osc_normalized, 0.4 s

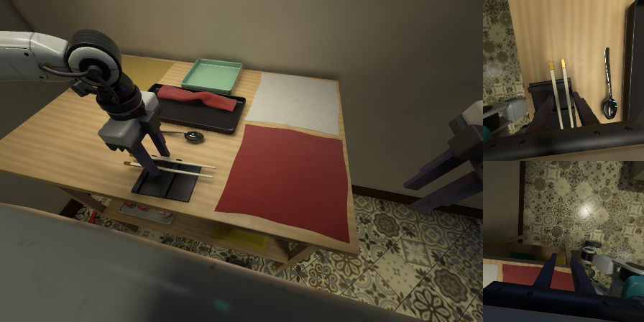R 372 -269 98, 0 0 -100, -100 0 0, 36. L 359 294 30, 0 0 -100, 100 7 0, 49. Base. Head 14 54. Camera 140 18 423, 56 14 -81, 25 -97 0

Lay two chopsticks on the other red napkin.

[0.000, 0.000, 0.000, 0.000, 0.000, 0.000, 0.44, 0.000, 0.000, 0.000, 0.000, 0.000, 0.000, 0.49, 0.000, 0.000, 0.000, 0.000, 0.000]
